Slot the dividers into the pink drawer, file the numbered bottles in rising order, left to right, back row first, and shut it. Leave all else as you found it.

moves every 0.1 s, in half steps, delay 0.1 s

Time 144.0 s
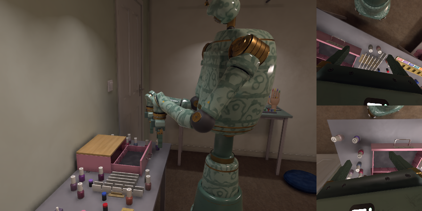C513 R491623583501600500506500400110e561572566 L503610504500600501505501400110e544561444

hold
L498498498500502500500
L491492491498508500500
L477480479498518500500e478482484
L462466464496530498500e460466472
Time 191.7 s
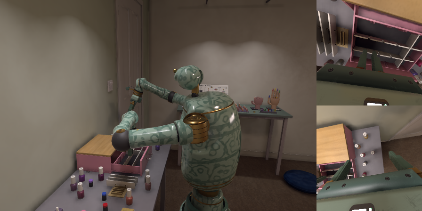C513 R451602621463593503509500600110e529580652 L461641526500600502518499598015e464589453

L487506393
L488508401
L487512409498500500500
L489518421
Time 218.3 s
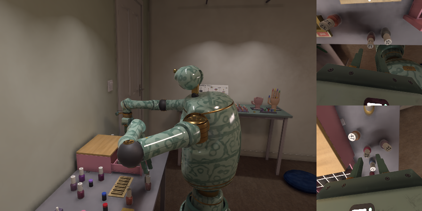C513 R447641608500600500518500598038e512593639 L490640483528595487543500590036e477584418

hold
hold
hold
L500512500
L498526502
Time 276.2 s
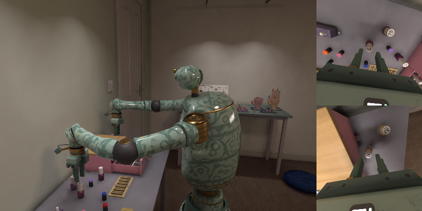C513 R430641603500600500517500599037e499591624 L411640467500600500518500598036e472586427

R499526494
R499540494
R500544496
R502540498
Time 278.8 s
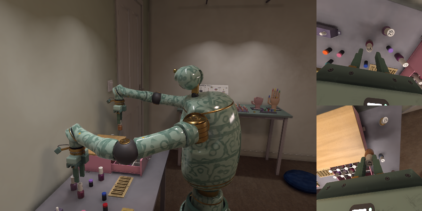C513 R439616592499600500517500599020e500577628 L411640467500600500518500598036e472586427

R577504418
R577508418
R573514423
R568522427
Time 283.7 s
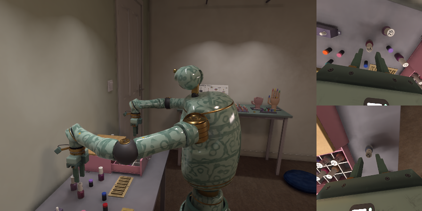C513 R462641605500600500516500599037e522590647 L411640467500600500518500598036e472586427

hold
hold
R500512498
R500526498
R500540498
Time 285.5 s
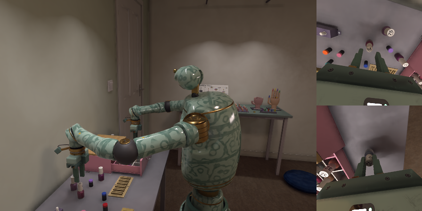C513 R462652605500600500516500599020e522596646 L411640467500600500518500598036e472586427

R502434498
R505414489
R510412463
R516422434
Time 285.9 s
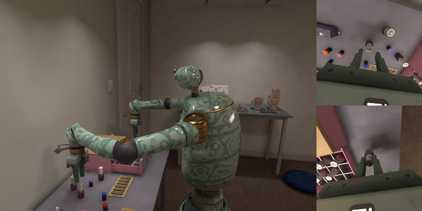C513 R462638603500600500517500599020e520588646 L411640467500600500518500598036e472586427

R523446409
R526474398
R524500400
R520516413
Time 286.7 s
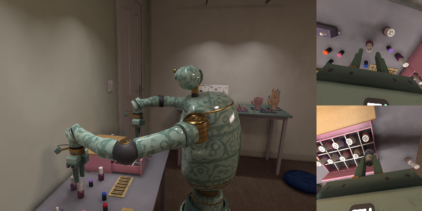C513 R469634575500600500516500599020e507585636 L411640467500600500518500598036e472586427

hold
hold
hold
R502514500 L500510500
R502532500 L500526498
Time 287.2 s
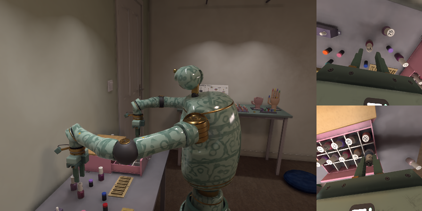C513 R469635575500600500516500599020e507586636 L411640467500600500518500598036e472586427

R502548500e506542497 L500540498
R500552500 L500544498
R502546500500500500500 L502538500
R502534500 L502526500
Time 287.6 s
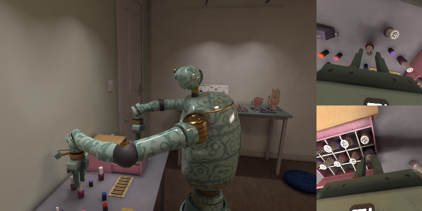C513 R469645575500600500516500599020e509594635 L411649467500600500518500598036e472591427

R502522500 L502514500
R500514500
hold
hold
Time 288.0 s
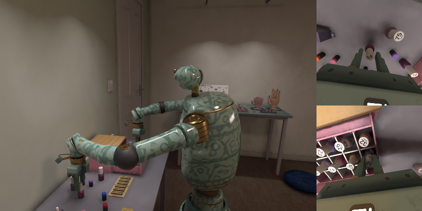C513 R469649574500600500517500599020e509596635 L411651467500600500518500598036e473592428

hold
hold
R500504502500500500511 L500498500500500500463
hold
R500500500
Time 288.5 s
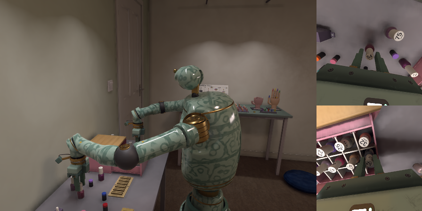C513 R469649575500600500517500599031e509596635 L411651467500600500518500598020e473592428

R502494498
hold
R502492500 L502496500
R500478502 L500482500
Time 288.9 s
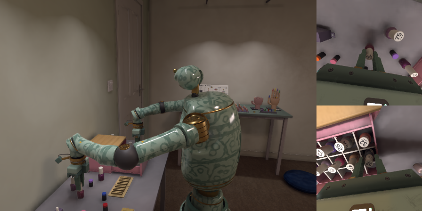C513 R469649574500600500517500599031e509596635 L411651467500600500518500598020e473592427

R500462502 L500462500
R493448507 L502438502e497464494
R480440518500500504500 L509422505
R455448542501500508500 L525420521
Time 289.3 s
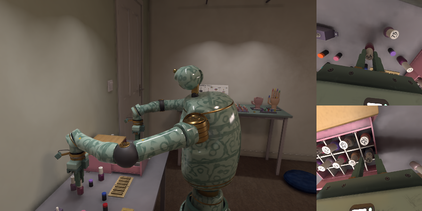C513 R468640576500600500516500599031e508589636 L411642467499600500518500598020e472585426

R431460563501500512503 L545428541
R418476574502500514500 L563448559
R413486579502500516500 L575464570
R415494579504500516500 L579480573
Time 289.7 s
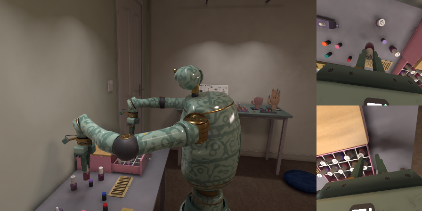C513 R453633589491600501516500599034e510588638 L422629476499600500518501598020e473579424

R414496577504500518500 L581490573
R412498577504500518500 L583496575
R416502574504500516503 L583498575
R422506570504500516500 L581500575
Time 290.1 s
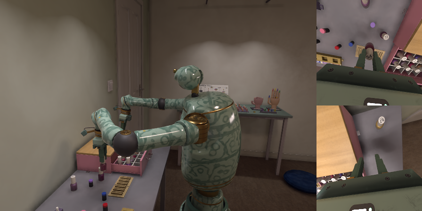C513 R435633605481598503516500599034e509591636 L438627491499600499518501598020e471577427

R423510568502500516500 L582500577
R433520560502500514500 L579500575
R444528551503500512500 L577502569
R463532531503500510500 L574504566
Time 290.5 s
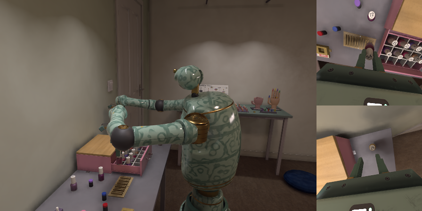C513 R421636618473596504516501599037e505593632 L455627506499600499518501598020e467574436

R484530514 L570506564
R496520502 L563512557
L554518548
L536522530
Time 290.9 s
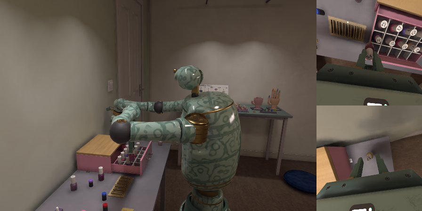C513 R417641622470595505516500599037e505596630 L469629519500600499518501598020e464573447

L518522514
L507514505
hold
hold
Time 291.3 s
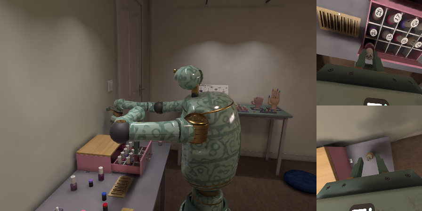C513 R417641621470595505516500599037e505596631 L472633522500600500518500598020e464576450

hold
hold
R500512498 L502514500
R499526494 L504532502
R499540494 L504548502
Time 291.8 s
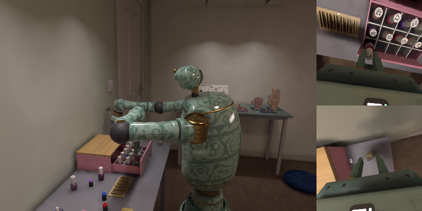C513 R417643621470595505516500599037e505597630 L472635522500600500518500598020e464578450

R500544496 L502554500
R502538498 L502548500
R502526498 L502534500
R500514500 L502520500
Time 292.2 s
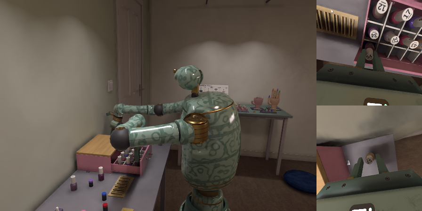C513 R417651620470595505516500599037e505600629 L473646522500600500518500598020e464585450

L500512500
L500506498
hold
hold
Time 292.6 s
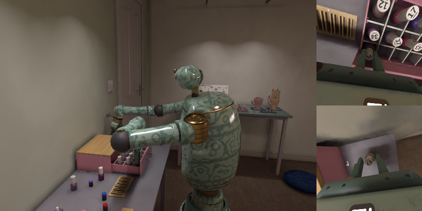C513 R417653620470595505516500599037e505601628 L473647522500600500518500598020e464586450

hold
R502498500500500500463 L500504500500500500511
hold
hold
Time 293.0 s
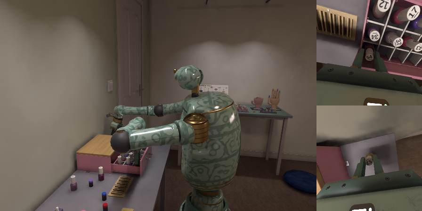C513 R417653620470595505516500599020e505601629 L472648522500600500518500598031e464587450

L502496498
L502494498
R500494500 L502492500
R500480500 L500480500
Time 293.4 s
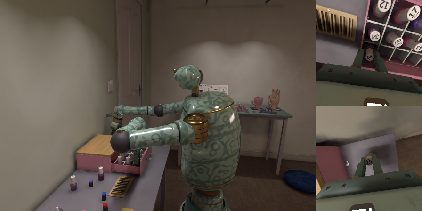C513 R417653621470595505516500599020e505601629 L473647522500600500518500598031e464586450

R502460500 L500468500
R502434498 L496454497
R503414496 L485448494
R510402485 L457456481
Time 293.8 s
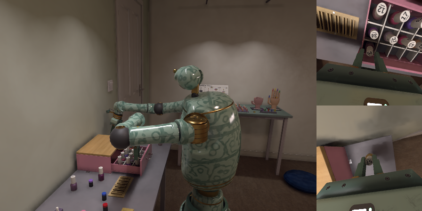C513 R417640620470595505516500599020e505596630 L471639522500600500518500598031e464580449

R521398473 L430468470500500500503
R533406454 L413478462
R545422436 L408488459
R555444421 L406496459
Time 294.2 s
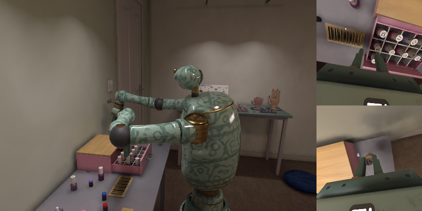C513 R423621611469595505516500599020e505588633 L454634515500600500518500598034e465578442

R562462412 L407500461
R564480408 L411504462
R565492406 L415508464500500502503
R567500403 L426514467
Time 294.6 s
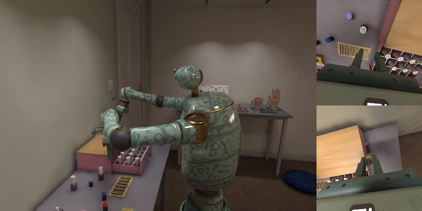C513 R435616593469595505516500599020e506584634 L435635507500600500518500598037e466581441

R567500403 L438520473
R567502405 L462524484
R565502404 L483524494
R567502403 L496516498
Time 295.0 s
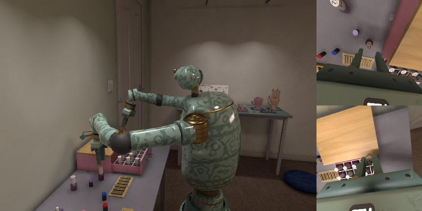C513 R448616573469595505517500599020e502580631 L426639503500600500518500598037e466584442

R567500403500500498500
R565502406
R564508408 L500498500500500500500
R560514412
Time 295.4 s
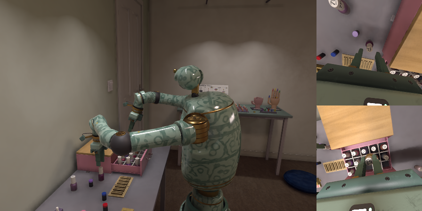C513 R461616554469595506517500599020e495574620 L426640503500600500518500598037e466585442

R557522419
R550532430
R543542438
R531552456
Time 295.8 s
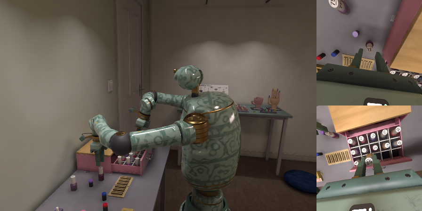C513 R472623538469595505517500599020e490572608 L426640503500600500518500598037e466585442

R521560471
R512552484
R505536493
R502518500
